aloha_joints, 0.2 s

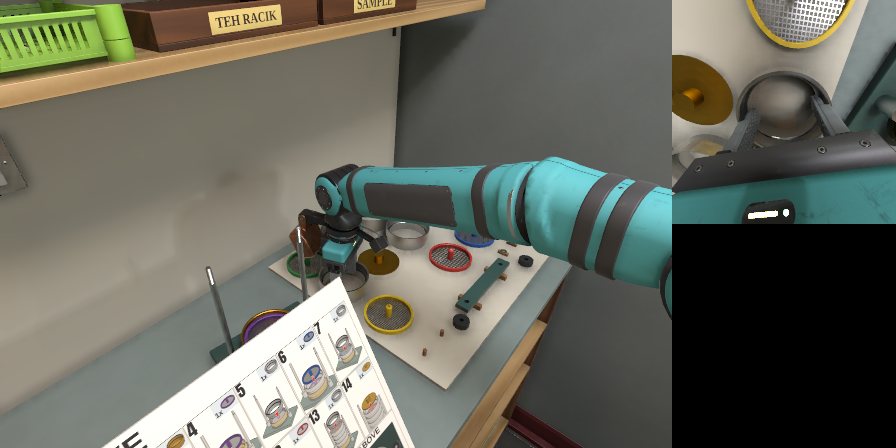R joints -6 15 95 0 70 -29, 788 74 832, 0 1 -100, -56 83 0, 72. Base. Camera 252 413 1407, 71 -43 -56, -54 -84 -3
[-0.099, 0.260, 1.657, 0.005, 1.220, -0.499, 0.66, 0.000, 0.000, 0.000]

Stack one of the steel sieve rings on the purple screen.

[-0.099, 0.256, 1.649, 0.006, 1.231, -0.500, 0.77, 0.000, 0.000, 0.000]
